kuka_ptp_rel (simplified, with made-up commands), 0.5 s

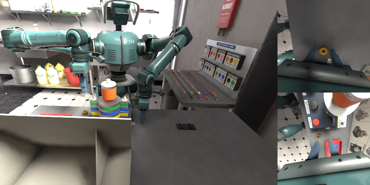R joints 107 56 -93 119 -77 95 -18, 385 -219 993, 1 0 -100, 99 -16 1, 30. L joints 110 9 -130 91 -66 55 135, 459 38 840, 0 0 -100, 93 -37 1, 46. Torso joints 340. Base. Camera 968 -167 1253, -84 29 -45, 30 95 5

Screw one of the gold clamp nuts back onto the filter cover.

R: PTP_REL {A1 -9.12, A2 7.75, A3 -5.22, A4 9.99, A5 -12.11, A6 -7.75, A7 -2.23}
